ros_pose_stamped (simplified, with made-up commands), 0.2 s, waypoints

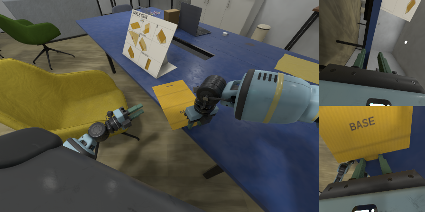R 513 -25 12, 1 1 -100, 64 -77 0, 39. L 515 243 0, 85 -52 0, 0 -1 100, 36. Base. Camera 213 27 464, 59 22 -77, 36 -93 0
right_pose: {position: {x: 0.5134, y: -0.0251, z: 0.0121}, orientation: {x: -0.940, y: -0.342, z: -0.004, w: 0.003}}
right_gripper: {position: 0.0391}
left_pose: {position: {x: 0.5154, y: 0.2429, z: 0.0003}, orientation: {x: 0.618, y: 0.345, z: 0.348, w: 0.615}}
left_gripper: {position: 0.0357}
base: {forward: 0.0000, left: 0.0000, turn_left: 0.000}

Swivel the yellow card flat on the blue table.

right_pose: {position: {x: 0.5079, y: -0.0412, z: 0.0111}, orientation: {x: -0.902, y: -0.431, z: 0.001, w: 0.003}}
right_gripper: {position: 0.0365}
left_pose: {position: {x: 0.5164, y: 0.2432, z: 0.0013}, orientation: {x: 0.618, y: 0.345, z: 0.348, w: 0.615}}
base: {forward: 0.0001, left: -0.0002, turn_left: 0.000}
